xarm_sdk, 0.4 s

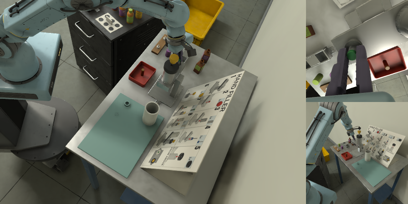R 690 -8 970, 24 -24 -94, -72 -70 -1, 12. Base. Camera 480 -621 1689, 13 50 -86, 99 -2 14
arm.set_servo_cartesian([690.2, -8.1, 969.8, -179.7, -20.1, -46.0])
arm.set_gripper_position(146)
base.move(0.0, 0.0, 0.0)

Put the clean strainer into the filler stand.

arm.set_servo_cartesian([688.9, -9.5, 968.0, -180.1, -19.8, -45.9])
arm.set_gripper_position(608)
base.move(-0.1, 0.1, 0.0)
